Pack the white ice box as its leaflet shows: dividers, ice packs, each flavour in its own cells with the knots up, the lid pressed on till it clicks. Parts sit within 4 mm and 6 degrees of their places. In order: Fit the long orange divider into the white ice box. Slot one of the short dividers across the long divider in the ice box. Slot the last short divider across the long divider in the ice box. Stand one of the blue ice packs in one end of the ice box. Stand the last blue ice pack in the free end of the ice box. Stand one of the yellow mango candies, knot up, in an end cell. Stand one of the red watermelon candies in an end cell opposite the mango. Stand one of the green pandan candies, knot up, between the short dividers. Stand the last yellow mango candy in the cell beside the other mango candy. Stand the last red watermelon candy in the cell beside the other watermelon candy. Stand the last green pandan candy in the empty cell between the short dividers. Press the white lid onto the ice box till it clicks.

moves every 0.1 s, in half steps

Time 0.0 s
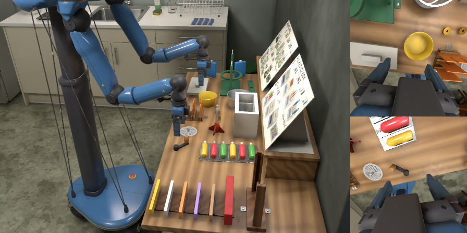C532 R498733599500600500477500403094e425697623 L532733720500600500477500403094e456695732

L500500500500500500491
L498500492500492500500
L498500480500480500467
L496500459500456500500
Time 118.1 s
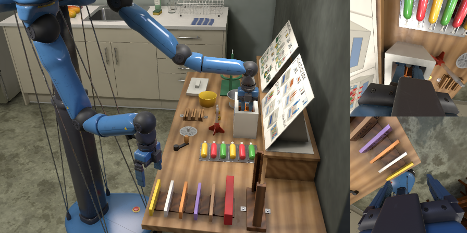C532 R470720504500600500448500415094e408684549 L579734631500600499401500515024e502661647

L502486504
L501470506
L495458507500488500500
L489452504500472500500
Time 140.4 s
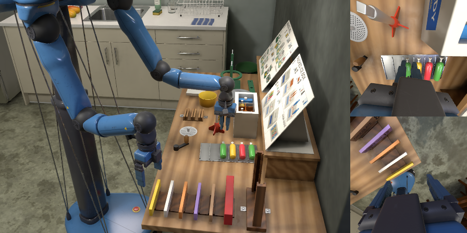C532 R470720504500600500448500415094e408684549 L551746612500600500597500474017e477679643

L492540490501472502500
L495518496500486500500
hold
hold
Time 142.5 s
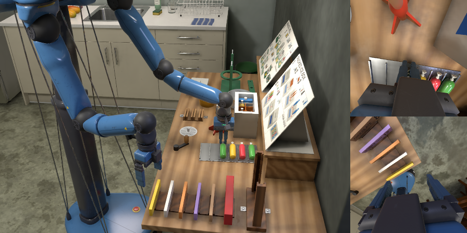C532 R470720504500600500448500415094e408684549 L550762611500600500599500488011e481677641

hold
L500498500
L500488500
L500474496500500500496
L499454489500500500509
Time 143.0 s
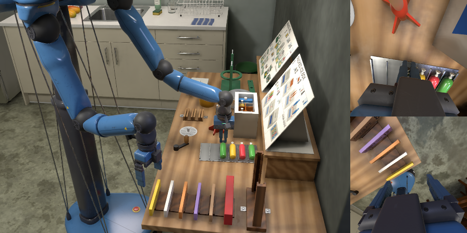C532 R470720504500600500448500415094e408684549 L550759611500600500599500488011e480677642

L497438481
L494434469
L495438457
L494446448
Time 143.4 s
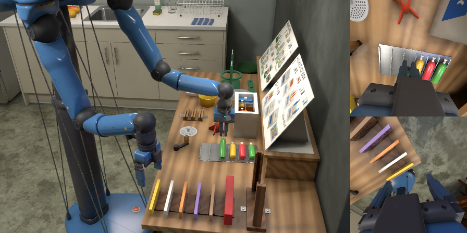C532 R470720504500600500448500415094e408684549 L549746605500600500599500488011e478678640

L493454447
L495470457
L496484472
L497494486
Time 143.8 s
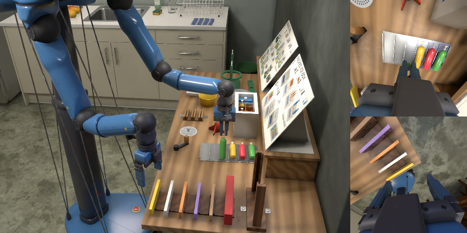C532 R470720504500600500448500415094e408684549 L548739595500600500599500488011e479676636

hold
L500500500
hold
L500500500500500500490
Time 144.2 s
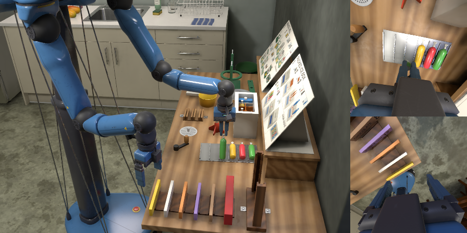C532 R470720504500600500448500415094e408684549 L548739595500600500599500488012e479676635

hold
L500496500
L501484502
L502466504500504500500
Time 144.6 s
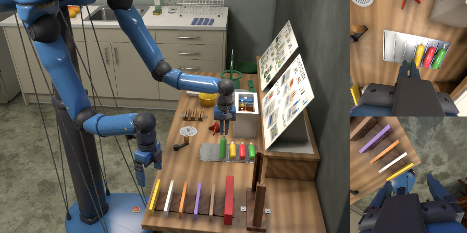C532 R470720504500600500448500415094e408684549 L548736595500600500599500488010e479676635

L505442513504520500500
L513418527508540498500
L528404546511562494500
L540400565514578492500
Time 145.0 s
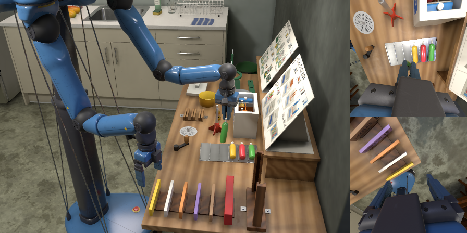C532 R470720504500600500448500415094e408684549 L552718602504600505588499452010e480675636

L548402574517580489500
L551406579515576485500
L553414585512570484500
L556426593511562483500
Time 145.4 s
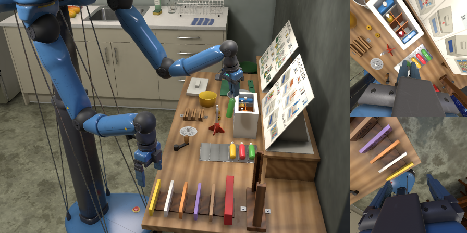C532 R470720504500600500448500415094e408684549 L564698620520598508549498413010e484674641

L558450601510554481500
L557476608507546480500
L551502602505536479500
L545520590504528482500
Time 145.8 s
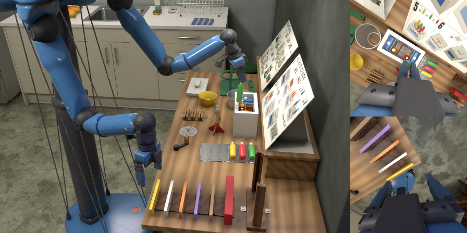C532 R470720504500600500448500415094e408684549 L576695643536593504518497402010e485676651

L529522562502518487500
L515516535501510493500
L506508515
L501502502
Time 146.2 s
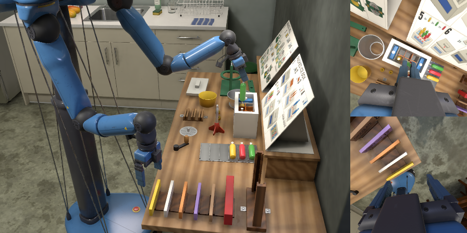C532 R470720504500600500448500415094e408684549 L579698650541591502511497401011e483678656

hold
hold
L498512501500502500500
L498526501
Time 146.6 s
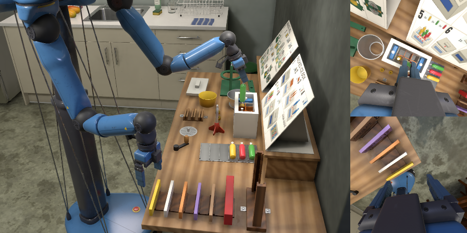C532 R470720504500600500448500415094e408684549 L579700650541591502510497401011e483678656

L500544500501500497500
L500556500
L498564501
L500566500
